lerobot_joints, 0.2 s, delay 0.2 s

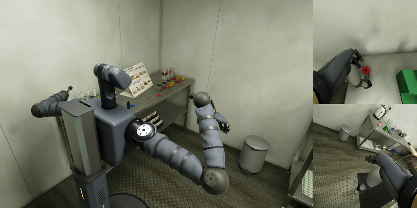R joints 113 98 -68 133 -95 108 -123, 330 -429 1085, 0 0 -100, 87 -50 0, 96, tips 15 -12 123, 21 106 124, 4 106 125, -13 107 122, -28 104 102. L joints 106 125 -110 88 43 -57 98, 198 830 840, 39 16 -91, 36 -93 -1, 30, tips 16 -16 107, 16 -78 108, 6 -44 74, -10 -41 66, -21 -39 60. Torso joints 603. Base. Camera -431 -663 1613, 70 54 -46, 62 -78 2
{"right_j1.pos": 113.0, "right_j2.pos": 98.2, "right_j3.pos": -67.6, "right_j4.pos": 133.3, "right_j5.pos": -95.2, "right_j6.pos": 108.0, "right_j7.pos": -122.7, "right_grip.pos": 100, "right_thumb_x.pos": 14.9, "right_thumb_y.pos": -12.1, "right_thumb_z.pos": 123.1, "right_index_x.pos": 21.1, "right_index_y.pos": 105.6, "right_index_z.pos": 124.2, "right_middle_x.pos": 4.0, "right_middle_y.pos": 106.3, "right_middle_z.pos": 125.3, "right_ring_x.pos": -12.5, "right_ring_y.pos": 106.7, "right_ring_z.pos": 121.6, "right_little_x.pos": -28.1, "right_little_y.pos": 104.4, "right_little_z.pos": 102.2, "left_j1.pos": 106.4, "left_j2.pos": 125.1, "left_j3.pos": -109.7, "left_j4.pos": 88.4, "left_j5.pos": 43.2, "left_j6.pos": -56.8, "left_j7.pos": 98.2, "left_grip.pos": 31, "left_thumb_x.pos": 16.1, "left_thumb_y.pos": -15.8, "left_thumb_z.pos": 106.9, "left_index_x.pos": 16.1, "left_index_y.pos": -78.2, "left_index_z.pos": 107.6, "left_middle_x.pos": 6.2, "left_middle_y.pos": -43.6, "left_middle_z.pos": 74.1, "left_ring_x.pos": -10.0, "left_ring_y.pos": -40.6, "left_ring_z.pos": 65.6, "left_little_x.pos": -21.4, "left_little_y.pos": -39.2, "left_little_z.pos": 59.8, "t1.pos": 603.3, "forward.pos": 0.0, "left.pos": 0.0, "turn_left.pos": 0.0}

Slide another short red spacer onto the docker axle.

{"right_j1.pos": 113.0, "right_j2.pos": 98.2, "right_j3.pos": -67.6, "right_j4.pos": 133.3, "right_j5.pos": -95.2, "right_j6.pos": 108.0, "right_j7.pos": -122.7, "right_grip.pos": 100, "right_thumb_x.pos": 14.9, "right_thumb_y.pos": -12.0, "right_thumb_z.pos": 123.1, "right_index_x.pos": 21.1, "right_index_y.pos": 105.6, "right_index_z.pos": 124.3, "right_middle_x.pos": 3.9, "right_middle_y.pos": 106.3, "right_middle_z.pos": 125.3, "right_ring_x.pos": -12.6, "right_ring_y.pos": 106.7, "right_ring_z.pos": 121.6, "right_little_x.pos": -28.2, "right_little_y.pos": 104.3, "right_little_z.pos": 102.2, "left_j1.pos": 106.7, "left_j2.pos": 125.1, "left_j3.pos": -110.6, "left_j4.pos": 87.9, "left_j5.pos": 43.2, "left_j6.pos": -56.0, "left_j7.pos": 98.4, "left_grip.pos": 30, "left_thumb_x.pos": 16.1, "left_thumb_y.pos": -17.8, "left_thumb_z.pos": 106.9, "left_index_x.pos": 16.1, "left_index_y.pos": -76.7, "left_index_z.pos": 107.6, "left_middle_x.pos": 6.2, "left_middle_y.pos": -43.0, "left_middle_z.pos": 73.7, "left_ring_x.pos": -10.1, "left_ring_y.pos": -40.6, "left_ring_z.pos": 65.7, "left_little_x.pos": -21.2, "left_little_y.pos": -39.5, "left_little_z.pos": 59.4, "t1.pos": 603.2, "forward.pos": 0.0, "left.pos": 0.0, "turn_left.pos": 0.0}
